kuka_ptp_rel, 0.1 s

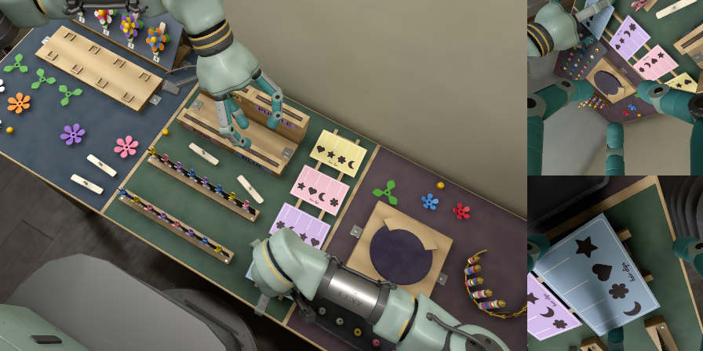R joints 67 36 -96 128 -151 104 118, 343 -126 33, 1 1 -100, -56 83 0, 122, tips 0 -71 147, 56 32 147, -61 36 147. L joints 95 30 -91 88 -81 83 100, 501 23 275, -20 -54 -82, 28 77 -58, 46, tips 0 32 146, 27 -16 146, -27 -15 146. Torso joints 409. Base. Camera 224 -139 897, 32 16 -93, 51 -86 3

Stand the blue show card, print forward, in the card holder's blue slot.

R: PTP_REL {A1 1.95, A2 0.96, A3 1.28, A4 2.49, A5 1.16, A6 0.05, A7 -1.67}
R: GRIP(106.9)
L: GRIP(46.4)
